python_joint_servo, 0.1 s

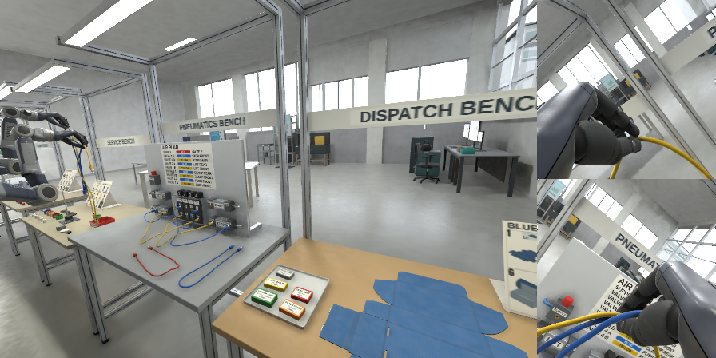R joints -23 73 -15 95 -24 -95 19, 574 -1 1412, 67 0 -74, 74 0 67, 0, tips 11 42 124, 18 54 126, 4 57 124, -13 50 122, -28 51 109. L joints 30 96 -6 72 31 -87 -1, 621 341 1541, 67 0 -74, -74 0 -67, 0, tips 17 -40 126, 22 -55 127, 4 -54 123, -13 -49 122, -27 -51 109. Torso joints 692. Base. Camera 56 -1544 1416, 83 53 -19, 53 -85 -6
right.servo_j([-0.410, 1.266, -0.259, 1.661, -0.416, -1.665, 0.325])
right.gripper.move(0.000)
right.move_thumb(0.011, 0.042, 0.124)
right.move_index(0.018, 0.054, 0.126)
right.move_middle(0.004, 0.057, 0.124)
right.move_ring(-0.013, 0.050, 0.122)
right.move_little(-0.028, 0.051, 0.109)
left.servo_j([0.521, 1.680, -0.108, 1.248, 0.547, -1.521, -0.019])
left.gripper.move(0.000)
left.move_thumb(0.017, -0.040, 0.126)
left.move_index(0.022, -0.055, 0.127)
left.move_middle(0.004, -0.054, 0.123)
left.move_ring(-0.013, -0.049, 0.122)
left.move_little(-0.027, -0.051, 0.109)
torso.move(0.692)
base.move(0.000, 0.000, 0.000)

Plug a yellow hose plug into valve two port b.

right.servo_j([-0.412, 1.268, -0.261, 1.660, -0.418, -1.668, 0.326])
right.gripper.move(0.001)
right.move_thumb(0.018, 0.069, 0.112)
right.move_index(0.019, 0.038, 0.119)
right.move_middle(0.004, 0.051, 0.122)
right.move_ring(-0.012, 0.049, 0.121)
left.servo_j([0.523, 1.679, -0.106, 1.250, 0.549, -1.522, -0.020])
left.move_thumb(0.019, -0.070, 0.112)
left.move_index(0.020, -0.038, 0.120)
left.move_middle(0.004, -0.051, 0.122)
base.move(0.001, 0.008, 0.000)
